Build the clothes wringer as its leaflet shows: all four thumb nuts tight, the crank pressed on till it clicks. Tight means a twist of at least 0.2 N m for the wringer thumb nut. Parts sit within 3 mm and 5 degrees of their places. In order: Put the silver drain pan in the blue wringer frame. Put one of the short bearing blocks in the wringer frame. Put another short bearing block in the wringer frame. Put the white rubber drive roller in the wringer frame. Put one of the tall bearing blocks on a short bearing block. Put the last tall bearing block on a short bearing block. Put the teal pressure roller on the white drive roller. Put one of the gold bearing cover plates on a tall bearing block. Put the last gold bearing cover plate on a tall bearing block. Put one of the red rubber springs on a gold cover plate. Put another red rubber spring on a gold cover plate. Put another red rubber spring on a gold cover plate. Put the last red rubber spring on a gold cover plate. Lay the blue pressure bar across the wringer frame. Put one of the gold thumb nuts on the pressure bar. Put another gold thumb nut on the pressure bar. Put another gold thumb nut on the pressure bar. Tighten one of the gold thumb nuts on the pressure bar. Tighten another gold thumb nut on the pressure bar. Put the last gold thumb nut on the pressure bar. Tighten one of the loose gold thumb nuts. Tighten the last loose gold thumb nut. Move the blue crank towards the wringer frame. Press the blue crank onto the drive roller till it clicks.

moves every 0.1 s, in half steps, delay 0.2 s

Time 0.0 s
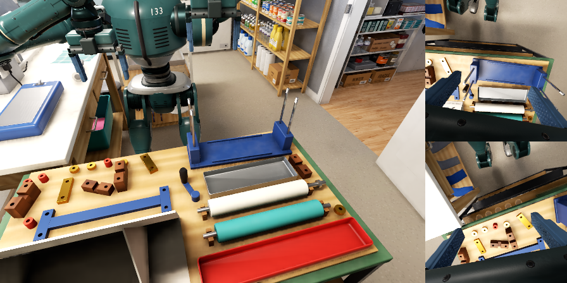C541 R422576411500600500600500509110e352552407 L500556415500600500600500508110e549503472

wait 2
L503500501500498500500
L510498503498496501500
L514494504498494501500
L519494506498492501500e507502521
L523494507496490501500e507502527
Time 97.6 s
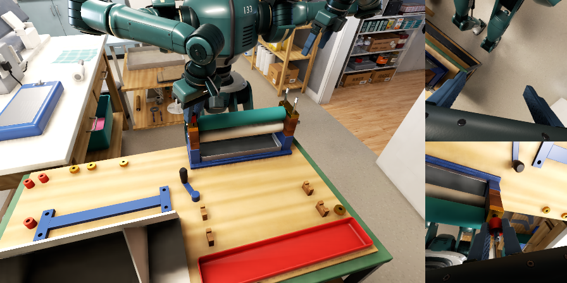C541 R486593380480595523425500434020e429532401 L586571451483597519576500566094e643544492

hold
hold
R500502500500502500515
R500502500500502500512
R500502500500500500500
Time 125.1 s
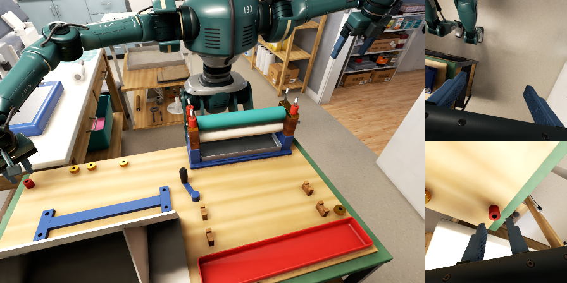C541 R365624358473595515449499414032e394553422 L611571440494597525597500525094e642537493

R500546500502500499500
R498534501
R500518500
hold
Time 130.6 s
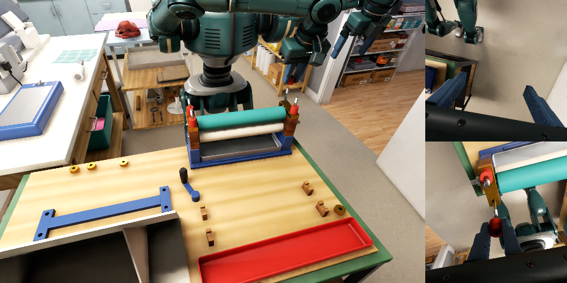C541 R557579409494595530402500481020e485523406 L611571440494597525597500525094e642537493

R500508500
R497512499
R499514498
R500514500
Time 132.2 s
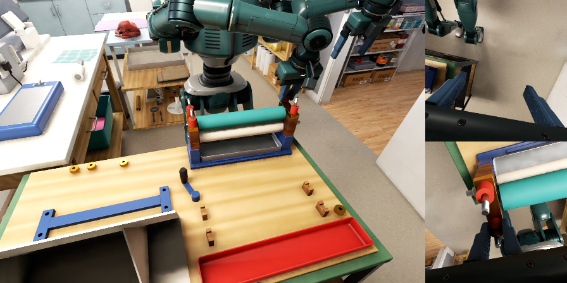C541 R556595409494595530402500480020e485530403 L611571440494597525597500525094e642537493

R500500500500500500521
hold
hold
hold
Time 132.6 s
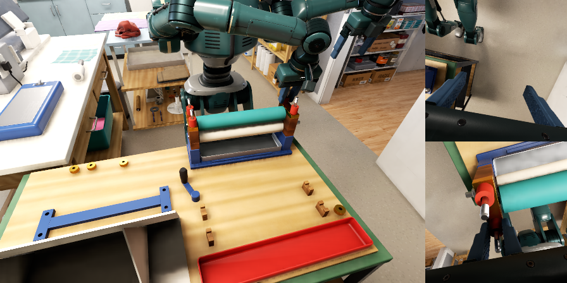C541 R557595409494595530402500480029e485531403 L611571440494597525597500525094e642537493

hold
hold
R501486491
R504462473
R490444457498494501500
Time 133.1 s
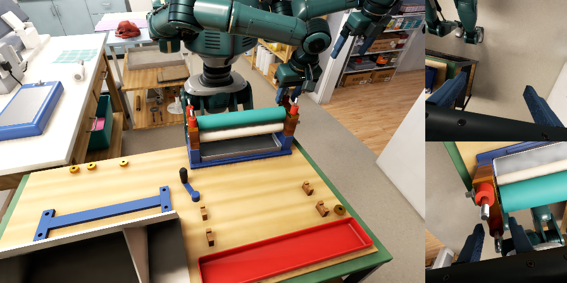C541 R556595409494595530402500480041e485530403 L611571440494597525597500525094e642537493

R460440444496484499500
R425450435495472498500
R397464434495462498500e421472485
R384476438493458498500
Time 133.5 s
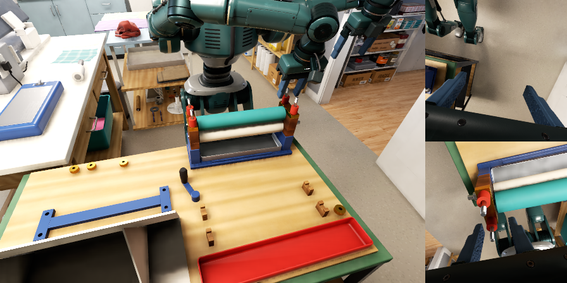C541 R551583399492596527404500473041e480526403 L611571440494597525597500525094e642537493

R378478440492456496500
R377484438492456496500
R379494436492456496500
R379506438492456496500
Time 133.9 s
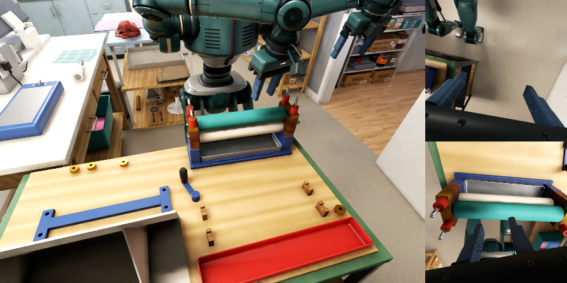C541 R526578385488597519417501444041e458522400 L611571440494597525597500525094e642537493

R381518437494456496500
R384532438496458495500e408520508
R384540440496458495500
R387542442496458493500
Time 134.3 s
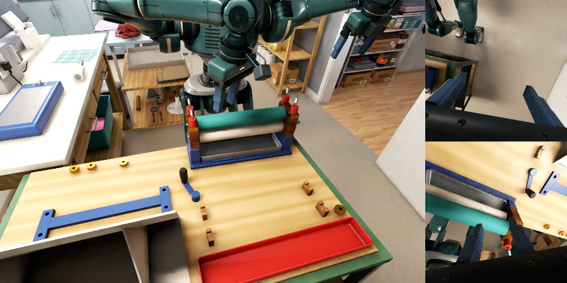C541 R501580372487599510439500421041e437526400 L611571440494597525597500525094e642537493

R387544442496458493500
R387544442496458493500
R388544443497458492500
R388544443497458492500e445530523
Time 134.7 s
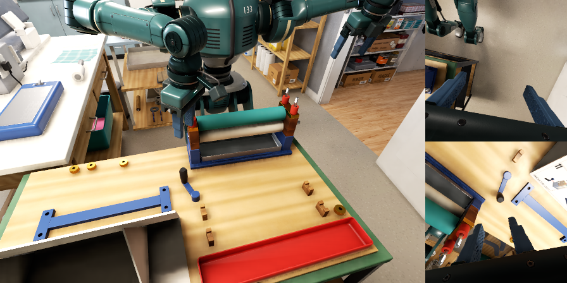C541 R476589359490599504466500406041e420534404 L611571440494597525597500525094e642537493

R389546441497458492500
R387544442497458492500
R388544443500458494500
R398540448500460494500
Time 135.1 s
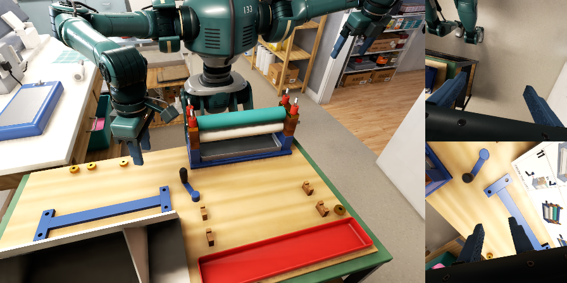C541 R452598346495600500496500400041e410541409 L611571440494597525597500525094e642537493

R418532458500468494500
R444522473499478496500
R478508486
R497500497
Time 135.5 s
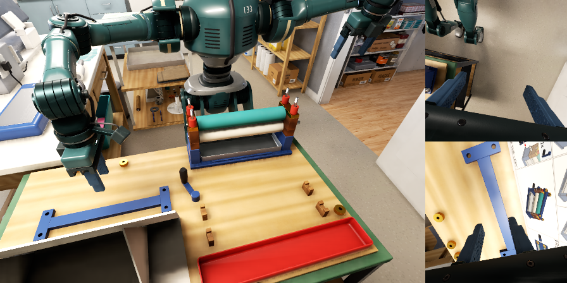C541 R432606336500600500522500402041e409546408 L611571440494597525597500525094e642537493

hold
hold
hold
hold
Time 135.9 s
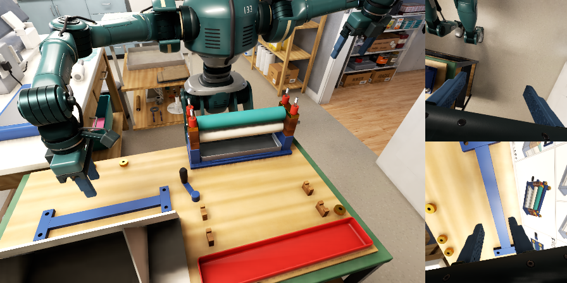C541 R431607336500600499524499403041e409546408 L611571440494597525597500525094e642537493

R502500499
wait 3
R500528500
R499558498
R499584498
R500594500e508530493
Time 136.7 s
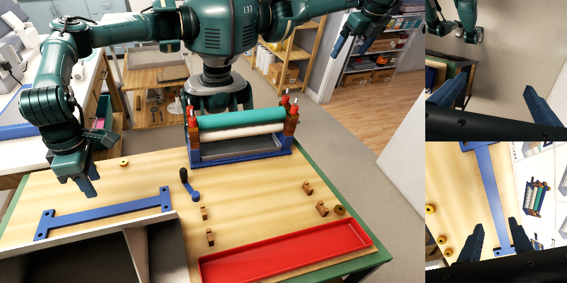C541 R431611336500600500524500403041e409549408 L611571440494597525597500525094e642537493

R499586503
R500566500
R500546500
R500530500
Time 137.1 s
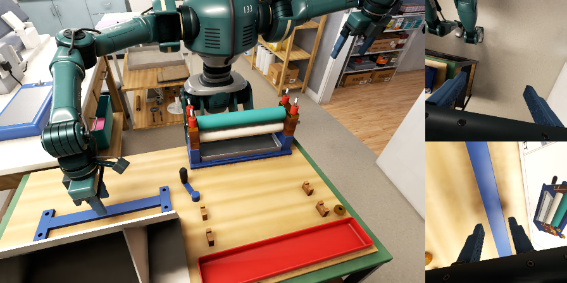C541 R431629336500600500524500403041e411555406 L611571440494597525597500525094e642537493

R500514500
hold
hold
hold
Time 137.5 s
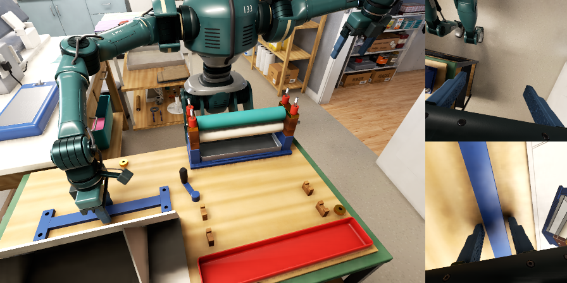C541 R431634335500600500524500403041e412557406 L611571440494597525597500525094e642537493

R500500500500500500479
hold
hold
hold
hold
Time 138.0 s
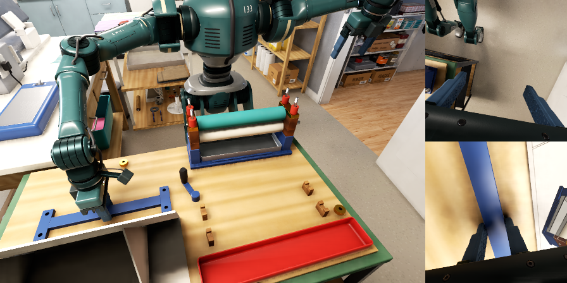C541 R431634336500600500524500403030e412557406 L611571440494597525597500525094e642537493

hold
R501482502
R505450502
R522418516
R551400538
R571398554
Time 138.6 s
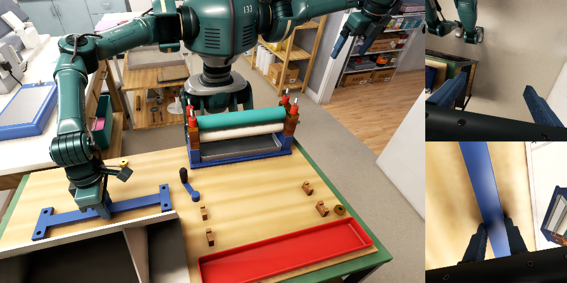C541 R431628336500600500524500403030e409553407 L610571439494597525597500525094e642537493

R578400560502502499500
R581402563e491456516
R583402563e503452508
R583400564502502499500
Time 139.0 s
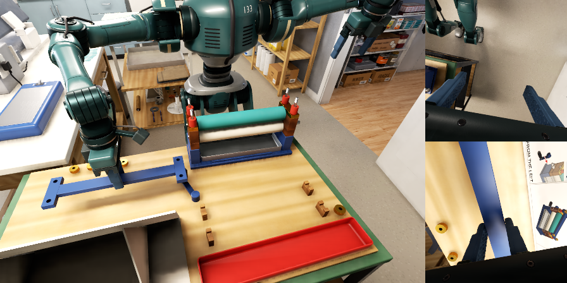C541 R446607347500600499523499403030e405544412 L611571440494597525597500525094e642537493

R583402564
R583404564
R586408566500500500500
R594424571500502500500
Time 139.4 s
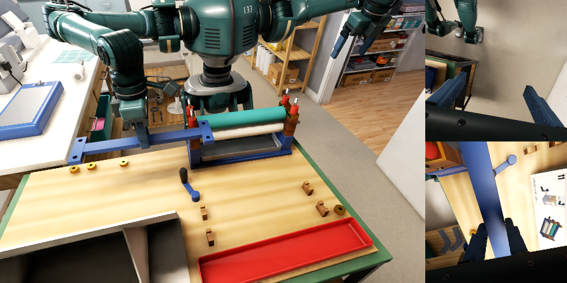C541 R463587361500600499522500402030e407535412 L611571440494597525597500525094e642537493

R605446578e546456486
R608478581e553462482
R609504583502502499500e560472477
R598520576e560480477
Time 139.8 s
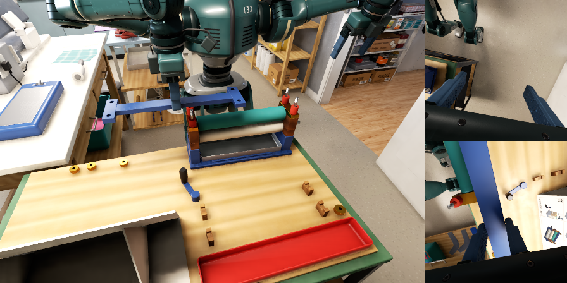C541 R483573376499600499520499402030e417526409 L611571440494597525597500525094e642537493

R583524564
R557518542499500498500
R525508519
hold
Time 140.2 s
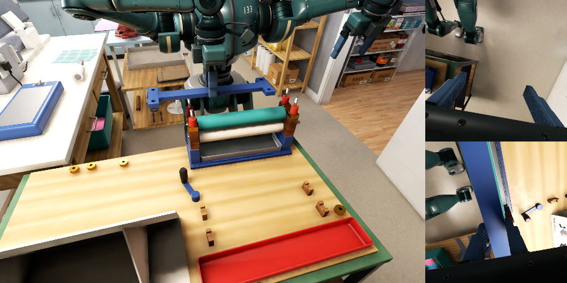C541 R502577391499600499519500402030e428523405 L611571440494597525597500525094e642537493

R500498500502500499500
hold
hold
R535502503
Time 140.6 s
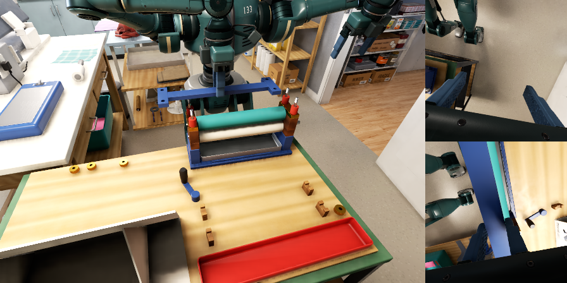C541 R504578393500600500519500402030e429523405 L611571440494597525597500525094e642537493

R568508506
R585512509
R578512507
R546512505
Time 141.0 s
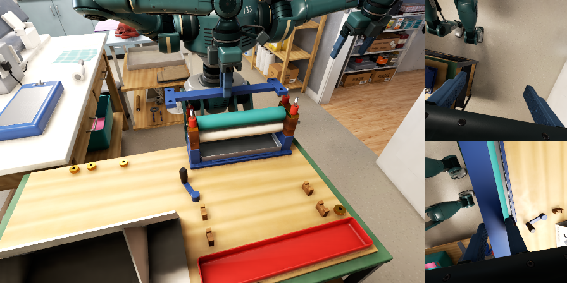C541 R513580393500600500519500402030e440523401 L611571440494597525597500525094e642537493

R515512501
R500512500e500500500
R498510501e500498500
Re500498500
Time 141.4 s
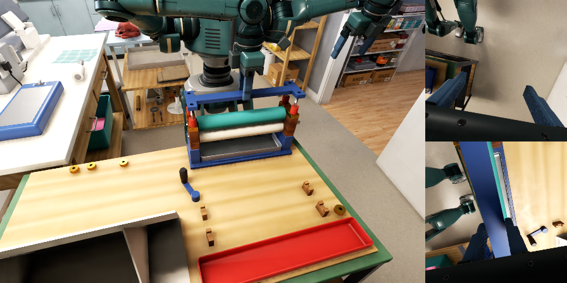C541 R522583394500600500519500402030e446523400 L611571440494597525597500525094e642537493

R500502500
hold
hold
R500514500
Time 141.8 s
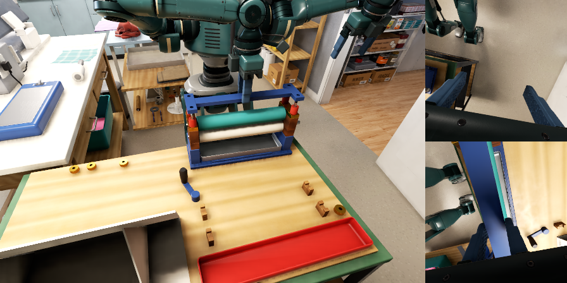C541 R521584394500600500519500402030e446523400 L611571440494597525597500525094e642537493

R500530500
R500532500
R500520500
R501510502
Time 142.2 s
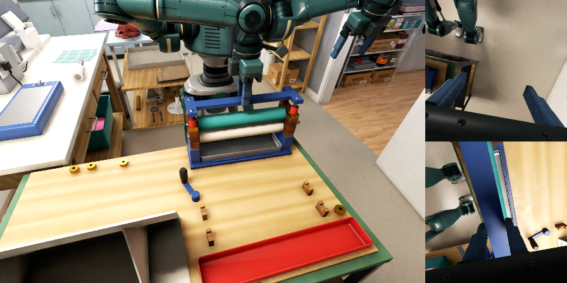C541 R521588394500600500519500402030e446525399 L611571440494597525597500525094e642537493

hold
hold
R500502500500500500515
R500502500500500500510
R500502500
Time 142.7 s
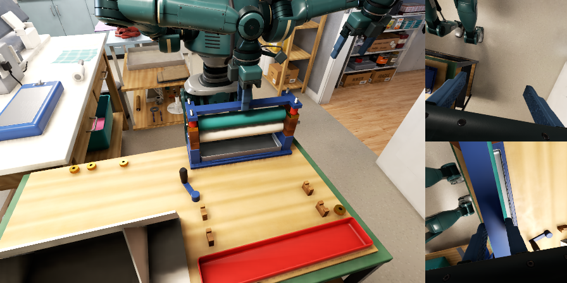C541 R521590394500600500519500402030e446526399 L611571440494597525597500525094e642537493

hold
R494486500500502500500
R484460497501506502500
R452450491499518504500
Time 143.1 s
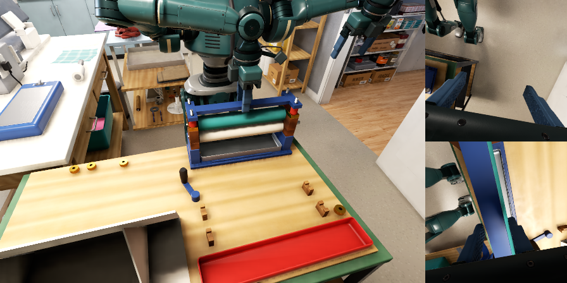C541 R521590394500600500519500402040e445526399 L611571440494597525597500525094e642537493

R410460484498532507500
R381470480499544509500e406484534
R370474479501548510500e404490539
R373482480503546509500e406502541
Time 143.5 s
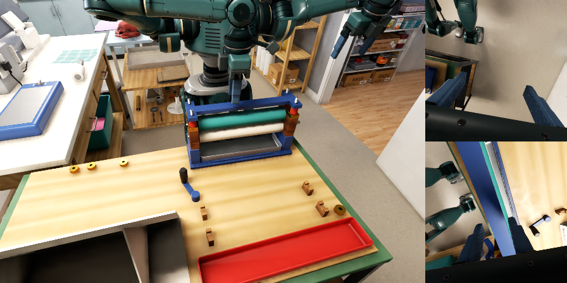C541 R508581392497600499502499400040e431522404 L611571440494597525597500525094e642537493

R370494479504548511500e409514542
R370512479504548511500e417526541
R373530482504546511500e423538539
R378544483503544509500e429544539
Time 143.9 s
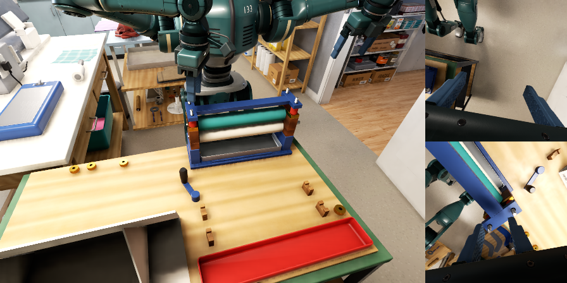C541 R480579387490599503467500406040e412525413 L611571440494597525597500525094e642537493

R382556481505544509500e437544538
R383560481505542509500e447544537
R384560483505542509500e450544540
R385560485507542508500
